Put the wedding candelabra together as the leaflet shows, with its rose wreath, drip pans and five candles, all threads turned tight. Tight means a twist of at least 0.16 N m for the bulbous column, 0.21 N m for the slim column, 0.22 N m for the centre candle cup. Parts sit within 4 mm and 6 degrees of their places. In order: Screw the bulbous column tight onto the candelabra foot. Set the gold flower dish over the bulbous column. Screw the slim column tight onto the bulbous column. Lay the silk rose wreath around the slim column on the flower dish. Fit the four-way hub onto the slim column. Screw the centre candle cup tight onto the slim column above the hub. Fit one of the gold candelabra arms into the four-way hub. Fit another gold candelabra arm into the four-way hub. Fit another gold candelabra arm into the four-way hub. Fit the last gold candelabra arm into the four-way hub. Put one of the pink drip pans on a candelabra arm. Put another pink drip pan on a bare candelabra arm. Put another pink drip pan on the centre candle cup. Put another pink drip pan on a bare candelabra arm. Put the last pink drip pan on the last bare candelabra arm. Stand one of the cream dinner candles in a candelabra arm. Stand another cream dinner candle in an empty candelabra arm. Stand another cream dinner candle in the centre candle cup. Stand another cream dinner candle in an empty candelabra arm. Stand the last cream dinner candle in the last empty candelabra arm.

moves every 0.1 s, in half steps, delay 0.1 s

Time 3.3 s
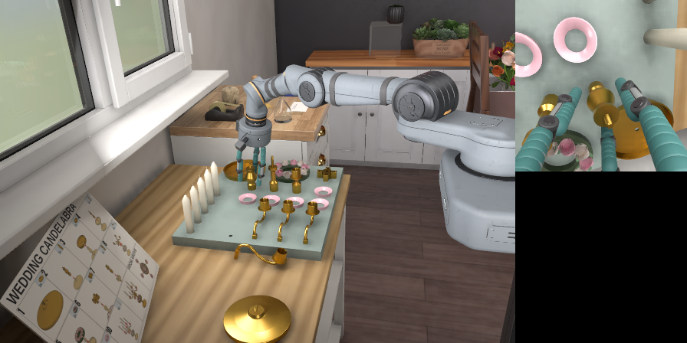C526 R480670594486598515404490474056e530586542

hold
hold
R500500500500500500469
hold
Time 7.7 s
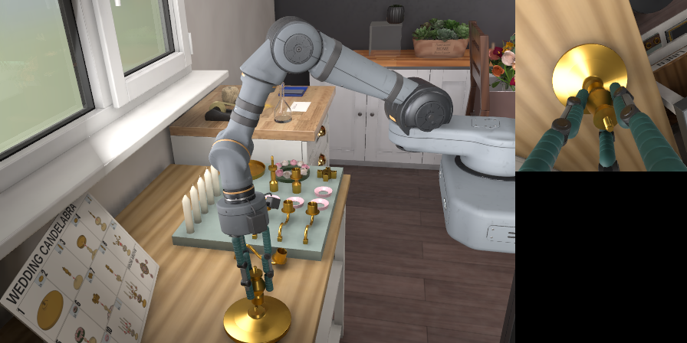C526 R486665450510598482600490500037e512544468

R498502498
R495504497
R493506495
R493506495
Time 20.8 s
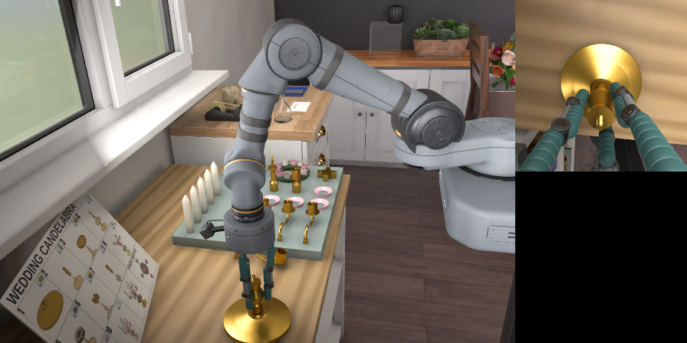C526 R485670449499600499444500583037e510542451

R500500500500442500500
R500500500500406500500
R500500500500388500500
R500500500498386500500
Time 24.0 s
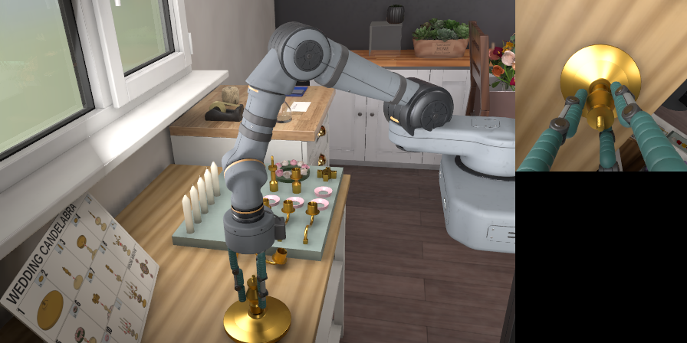C526 R485670449499600500549500587039e513545458

R500500502500612498500
R500500502500614500500
R500500502500614500500
R500500502500614500500
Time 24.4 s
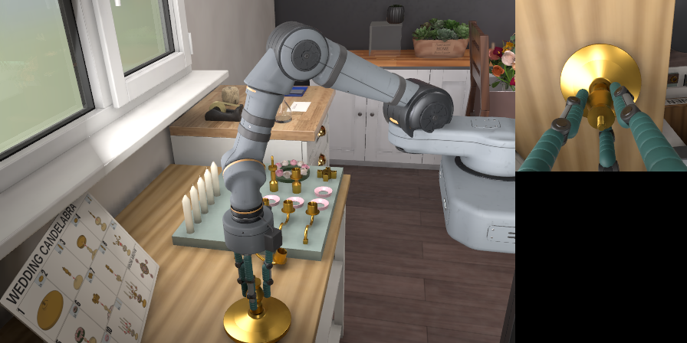C526 R485670449500600500596500528037e512544457

R500500502502614498500
R500500502502612498500
R500500502500612500500
R500500502500614500500
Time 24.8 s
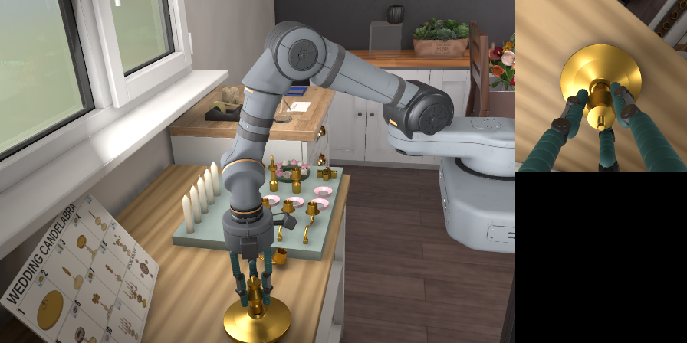C526 R485670449500600500584500445037e511544456

R500500502500614500500
R500500500500612498500
R500500500500612498500
R500500502502614498500
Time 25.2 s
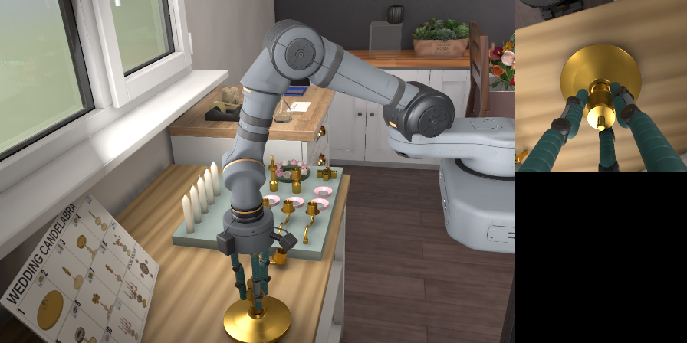C526 R485670449500600499514499401037e510543456

R500500502502614498500
R500500500502614500500
R500500500502614500500
R500500500502612500500
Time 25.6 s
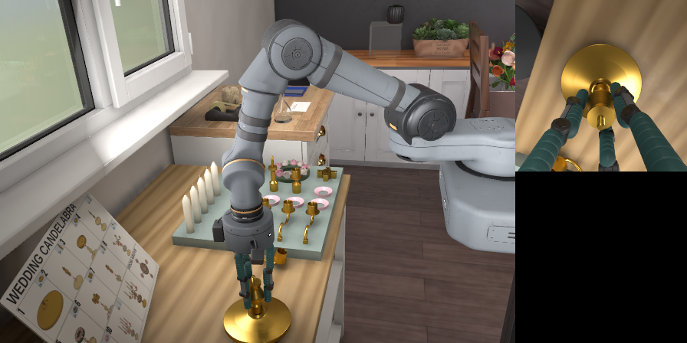C526 R485670449500600499433499426037e510543454

R500500500502612500500
R500500500500614498500
R500500500500612498500
R500500500502612498500
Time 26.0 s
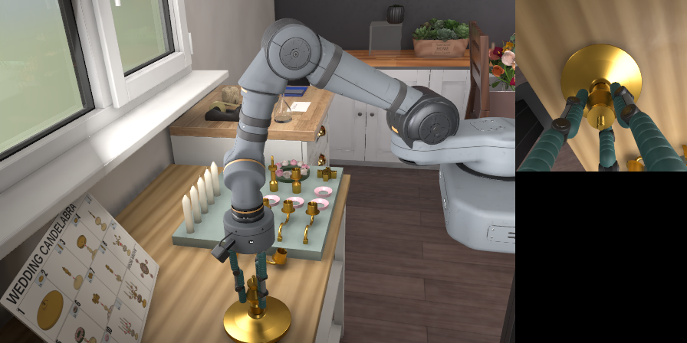C526 R485670449499600499400499502037e509543453

R500500500502614498500
R500500500502606498500
R500500500500566500500
R500500500500522500500
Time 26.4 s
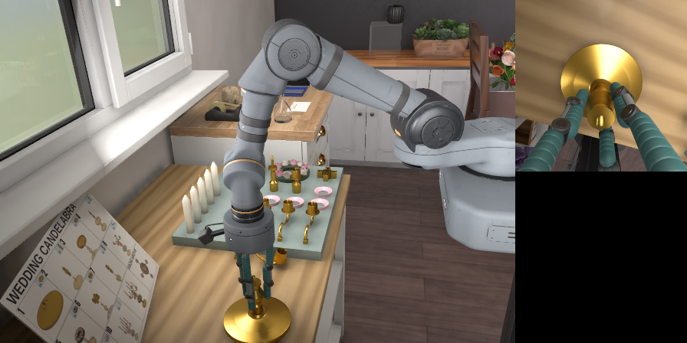C526 R485670449499600499435500576037e510543451

hold
hold
R500500500500492500510
R500500500500478500506
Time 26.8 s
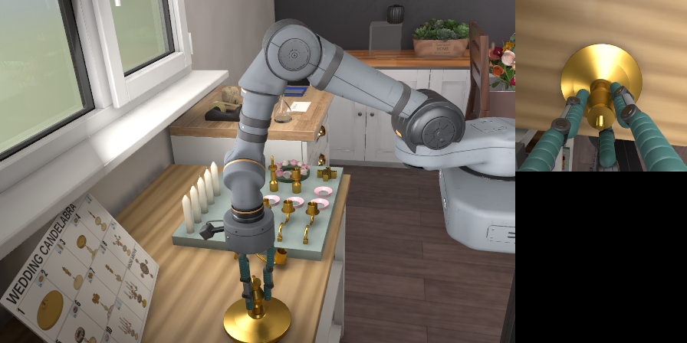C526 R485670449499600499442500582037e510543451

R500500500500442500500
R500500500500406500500
R500500502500390500500
R500500500500388500500
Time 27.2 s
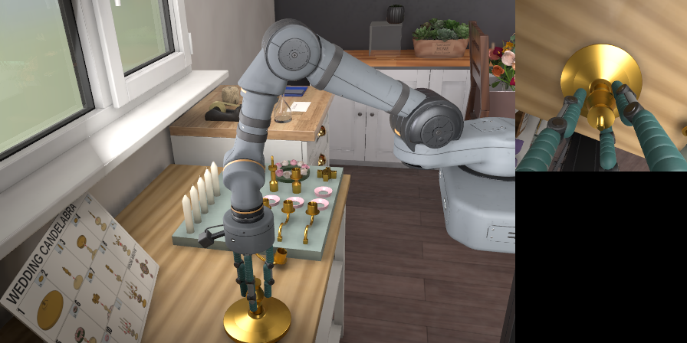C526 R485670449499600499414500551044e509543452

R500500500498388500500
R500500500498386500500
R500500500498386500500
R500500500498388500500
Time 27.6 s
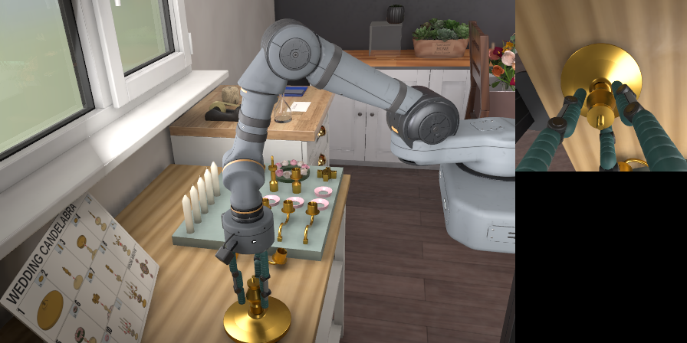C526 R485670449500600499405500468044e509543453

R500500500498388500500
R500500500498388500500
R500500500500388500500
R500500500500386502500
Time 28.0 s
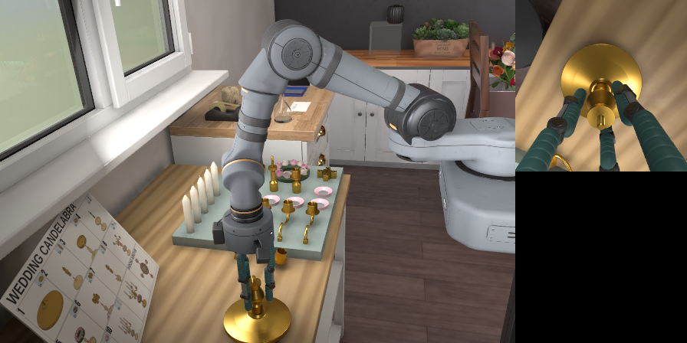C526 R485670449500600499462499407044e510543454

R498500500498388500500
R500500502498388500500
R500500500498388500500
R500500500500388500500
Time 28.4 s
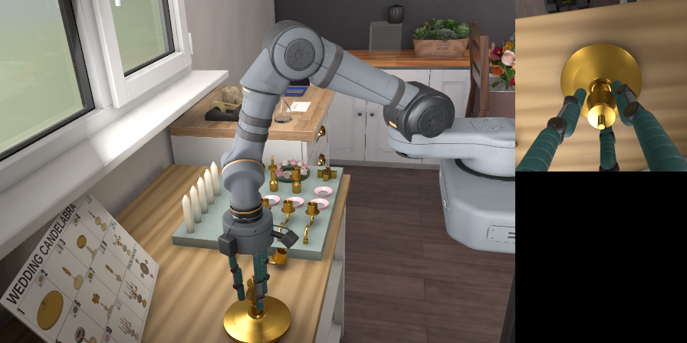C526 R485670449500600499545499411044e511544456

R500500500500386500500
R500502500500386500500
R500502500498388500500
R500500500498388500500
